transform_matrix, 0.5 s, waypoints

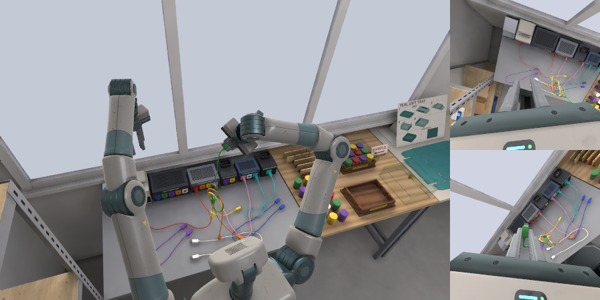R 514 -198 565, 58 -1 -81, -76 -36 -54, 17. L 643 117 572, 0 0 -100, 25 -97 0, 30. Base. Camera -183 212 1348, 61 -35 -71, -47 -88 3
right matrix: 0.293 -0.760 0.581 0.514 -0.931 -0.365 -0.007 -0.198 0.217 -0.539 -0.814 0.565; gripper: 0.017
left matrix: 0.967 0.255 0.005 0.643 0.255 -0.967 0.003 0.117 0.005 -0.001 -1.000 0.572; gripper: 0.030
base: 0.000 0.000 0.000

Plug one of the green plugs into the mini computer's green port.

right matrix: 0.338 -0.179 0.924 0.514 -0.594 -0.802 0.062 -0.193 0.730 -0.569 -0.378 0.719; gripper: 0.000
left matrix: 0.967 0.255 0.005 0.643 0.255 -0.967 0.003 0.118 0.005 -0.001 -1.000 0.572
